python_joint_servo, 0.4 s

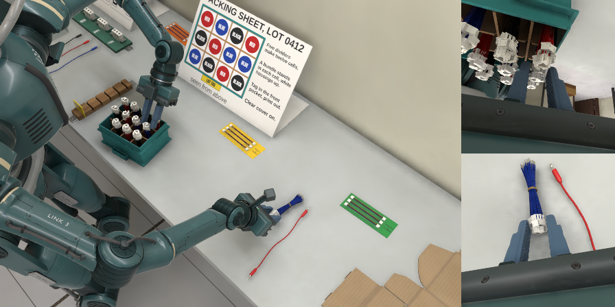R joints 69 22 -101 64 -117 21 22, 644 -58 24, 56 43 -71, 60 -80 0, 24. L joints 73 68 -95 119 109 -66 -82, 298 189 113, -32 -48 -82, 83 -55 0, 24. Torso joints 415. Base. Camera 543 -728 1132, -1 62 -78, 100 1 0
right.servo_j([1.206, 0.385, -1.760, 1.113, -2.048, 0.373, 0.388])
right.gripper.move(0.024)
left.servo_j([1.268, 1.186, -1.663, 2.082, 1.910, -1.153, -1.433])
left.gripper.move(0.024)
torso.move(0.415)
base.move(0.000, 0.000, 0.000)

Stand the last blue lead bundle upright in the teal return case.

right.servo_j([1.206, 0.385, -1.761, 1.113, -2.046, 0.373, 0.387])
right.gripper.move(0.014)
left.servo_j([1.267, 1.189, -1.663, 2.086, 1.908, -1.152, -1.432])
left.gripper.move(0.039)
